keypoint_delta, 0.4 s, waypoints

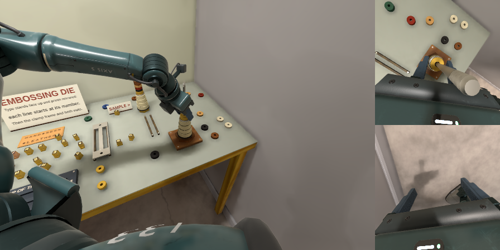R 325 956 -276, -3 98 -19, -83 -13 -54, 110. L -10 331 427, 32 88 35, 74 0 -68, 43. Base. Head 21 42. Camera 1275, 0 67 74, 100 0 0

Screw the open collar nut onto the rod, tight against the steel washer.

R500500500 L513500491484499534463500504 B500500500 E500499
